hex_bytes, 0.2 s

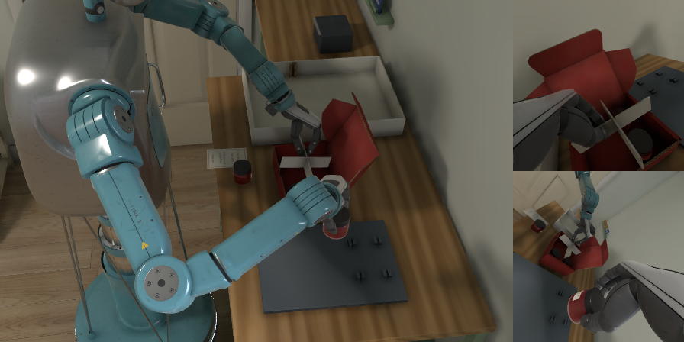R 175 971 787, 29 96 5, 29 -14 95, 46, tips 15 13 124, 21 74 125, 4 74 126. L 137 1126 1120, -2 94 -35, -99 -7 -12, 0, tips 15 -40 124, 21 -53 126, 3 -52 125. Base. Camera 2049, 1 73 68, 100 -1 0

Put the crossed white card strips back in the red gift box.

800800800800800800AC78008008008008008008008008007887C77E3800800800FFF800800800800800800800800800800800800
